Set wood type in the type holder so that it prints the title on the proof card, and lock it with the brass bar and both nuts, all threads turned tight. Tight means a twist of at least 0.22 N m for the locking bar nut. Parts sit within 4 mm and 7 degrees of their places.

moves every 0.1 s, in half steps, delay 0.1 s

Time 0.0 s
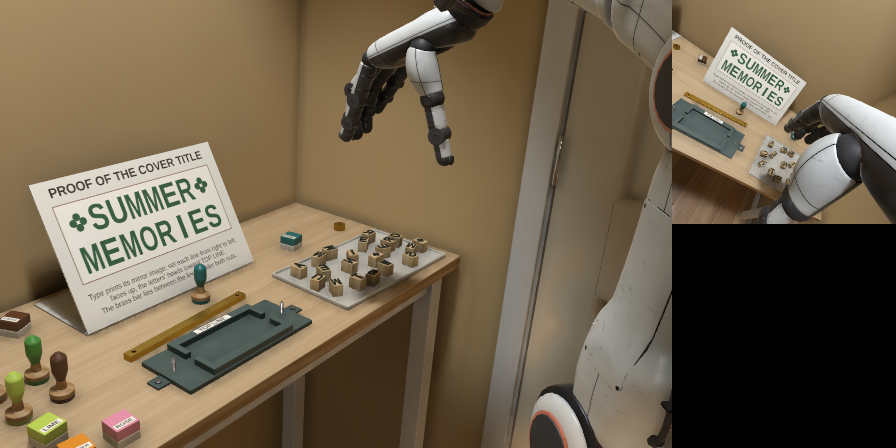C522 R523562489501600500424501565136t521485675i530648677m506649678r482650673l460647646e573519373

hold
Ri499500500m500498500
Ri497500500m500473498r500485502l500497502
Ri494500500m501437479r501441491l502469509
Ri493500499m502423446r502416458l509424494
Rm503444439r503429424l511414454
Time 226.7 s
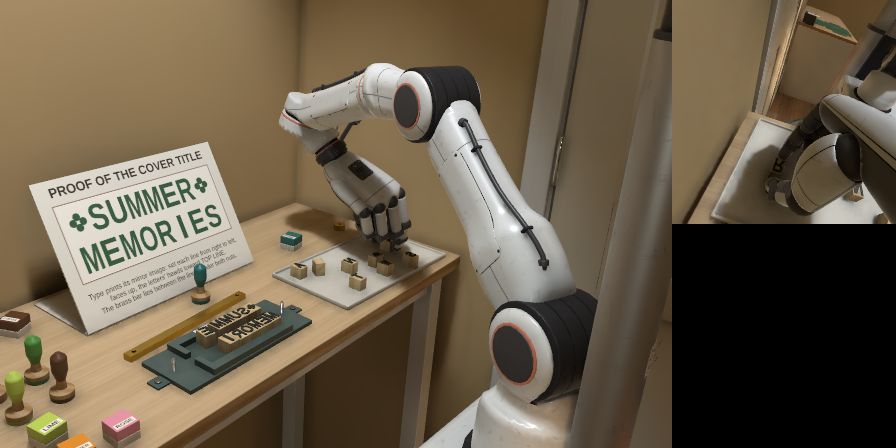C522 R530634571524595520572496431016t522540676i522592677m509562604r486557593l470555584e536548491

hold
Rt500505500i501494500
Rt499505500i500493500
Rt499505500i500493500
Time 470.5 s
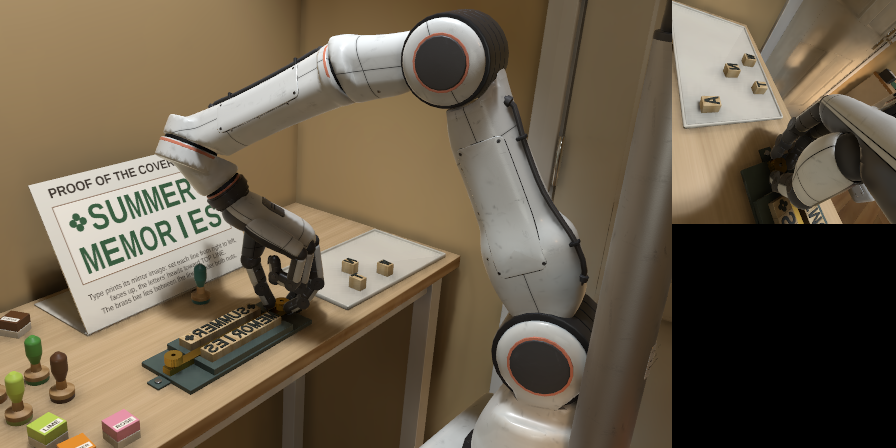C522 R483633502500600500600500498012t520550675i535585678m508583677r486557586l470557577e533528453

R503496502497594501500
R502496501497594501500t511526491i497487495r499501496l500501497
R502496504499574502500
R503496502498550503500t513525491i497485494r499502498l500501498
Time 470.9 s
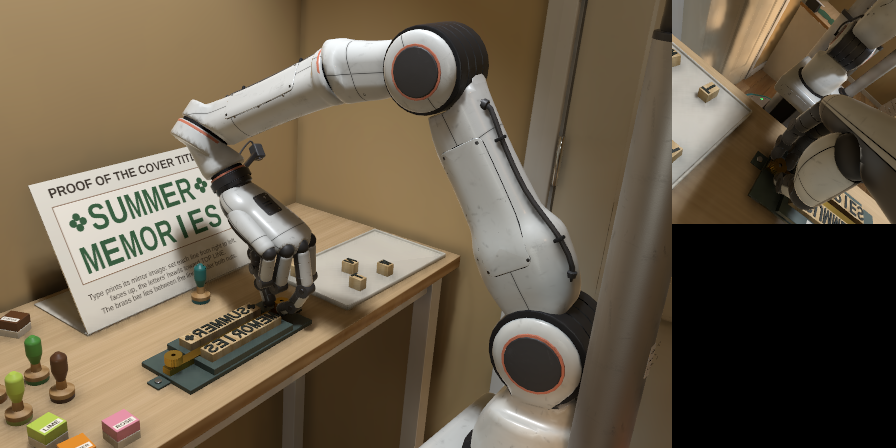C522 R483633502501600501576500436011t515552674i535585678m508583677r486558581l469558573e531532462

R503498499498526503500
R502498501t515525491m500486494r500502499
hold
Rt517526491r500502499
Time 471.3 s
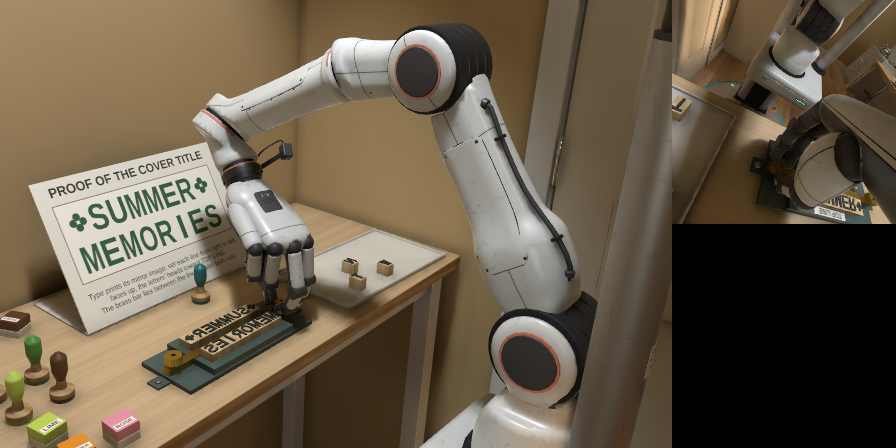C522 R484633502500600500565499424012t513551674i535584677m508585678r486560580l469559572e532532463

Rt513519494i497489496m499489495
Rt504507499i499496499m500496499r499500500
Rt499500500i500501500m500501500r500499500
R502498501t500499500i500501500m500502500
Rt500498500i500501500m500502500
Rt501497500i500501500m500502500
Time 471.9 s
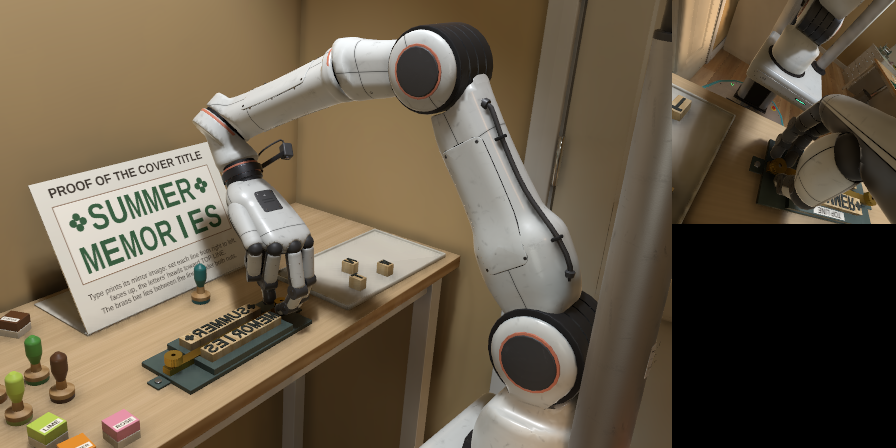C522 R483633502500600500565500424017t513549675i535587678m509587678r486560580l469559572e532531463

Rt502493500i500505500m500506500r500499502l500499502
Rt505491501i499509500m500509500r500496504
R503498499t506492501m500506500r500498508l501498507
Rt505495501i499503500l501499505
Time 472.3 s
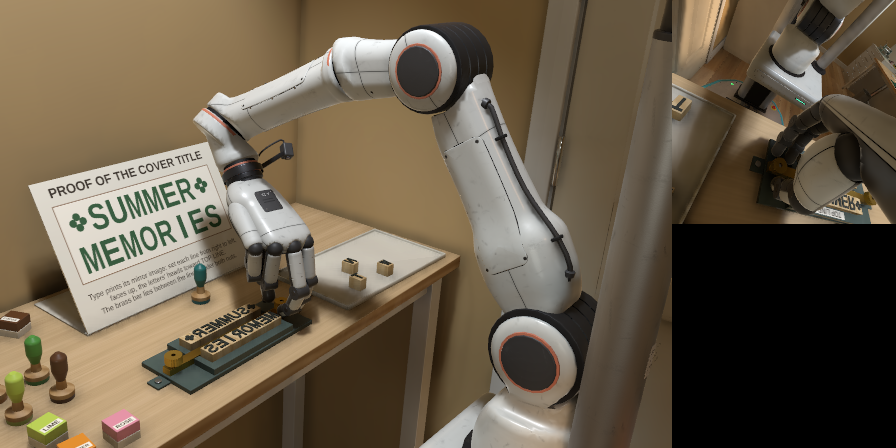C522 R483633502500600500565500424033t518541676i534595678m509595678r486557584l469557575e533531463

Rt503498501r500500505l502497505
R503494499t502499501r500500503l501499506
R503492499r500500503
R501492498r500500503
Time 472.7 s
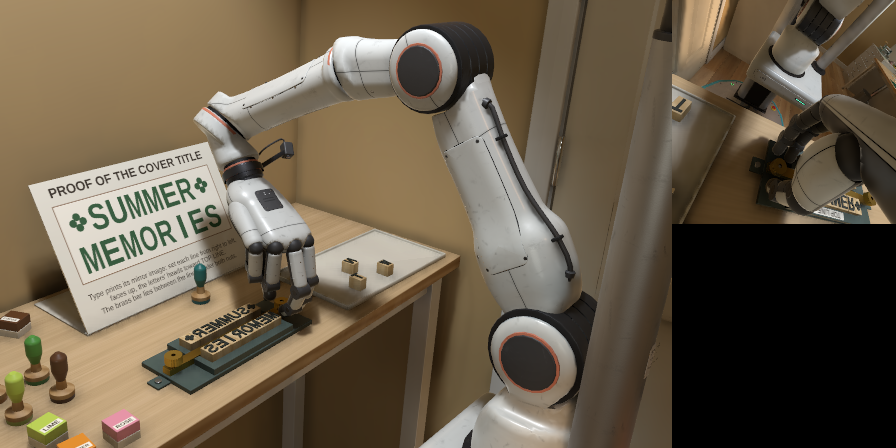C522 R484632502499600500565500424036t521538677i534595678m509595678r486557590l470555583e533531463

R500494500r500500503l500500502
Rr500500503
R503498499
hold
hold
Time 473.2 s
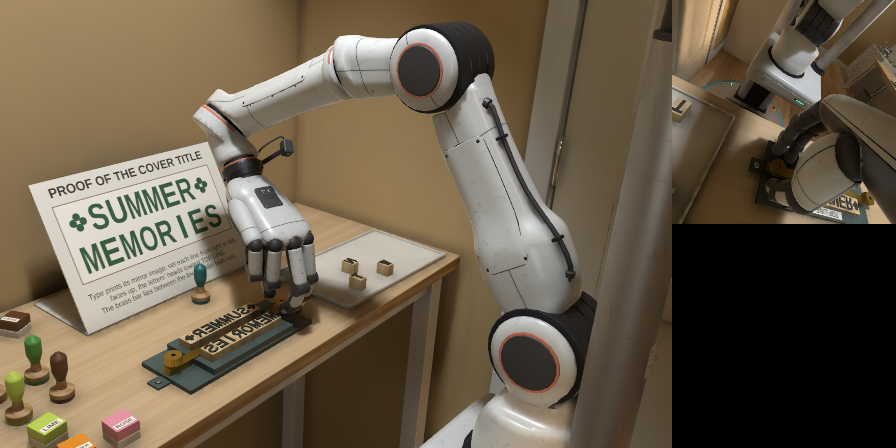C522 R483631502500600500565500424036t521538677i534595678m509595678r486557594l470555585e533531462

R503502499500476500500t500502500i500498500m500498500
R503508499503448499500t501504499i500499500r500500499l500500499
R500506496503430499500t500502500i500499500r499500500
R500500496501422498500t500505499i500499500m500498499r500500499
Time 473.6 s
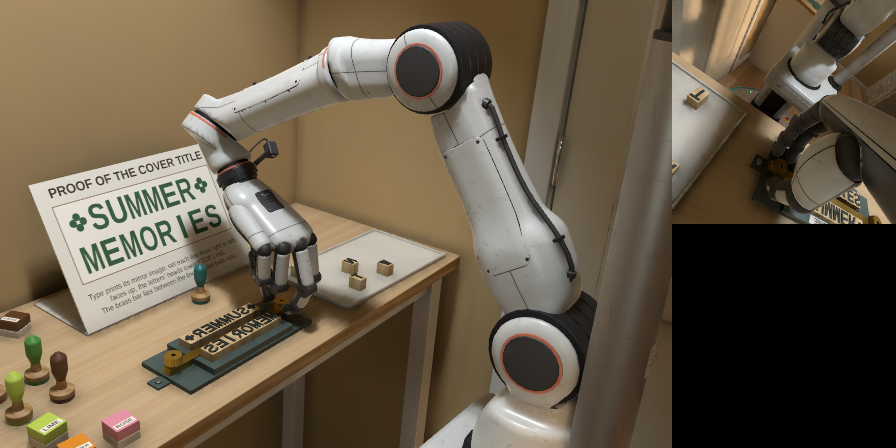C522 R484632502499600500582501443032t521541676i534593678m509593678r486557594l470555585e532531461

R502498497501428498500t501513497i499494499m500494498r500500497l501500497
R501500498503440499500t500503500i500496500m500495500r500500501l501500500
R501500498502466501500t500505501i500492500m500491501r500500501
Rt499494501i500490500m500491501l500500502
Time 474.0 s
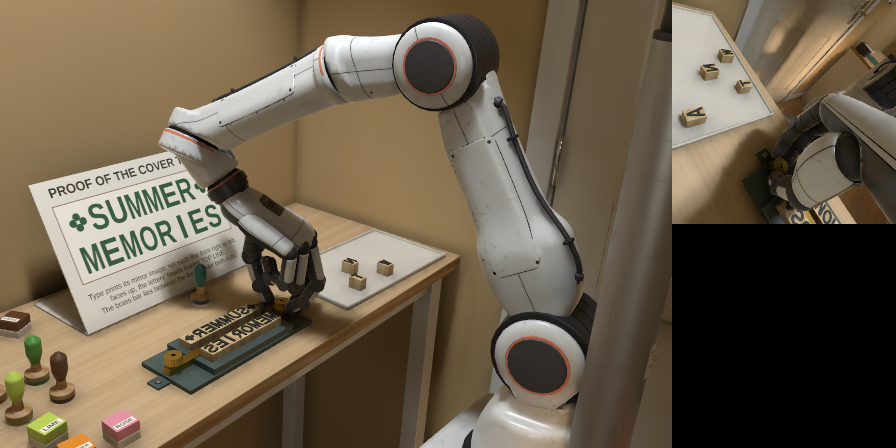C522 R483633502499600500600501490020t522546676i534589678m509587678r486557593l470555584e533528453

R502498501501502498500t501508497i499496498m500497498r500500498l500500499
Rt502521492i498493496m499494495r500500496l500500496
R499498502500504500500t503530489i497489495m499491493r500500496l501501496
R502496501500506500500t503526491m499489495r500500496l501501496
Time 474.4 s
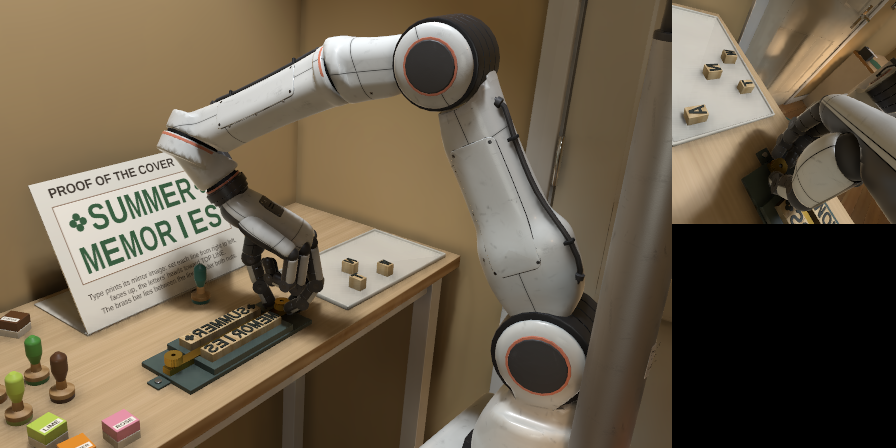C522 R483633502500600500599500489015t521550675i533587677m508585676r486557590l470556581e532528453

R504496500500516500500i498486496m500488495r500500496l501501496
R504496500499528502500t504525491i498485495r500500496
R503496499499544502500t504526491m500488495r500501496l500501497
R503496499500554500500r500501496l500501497
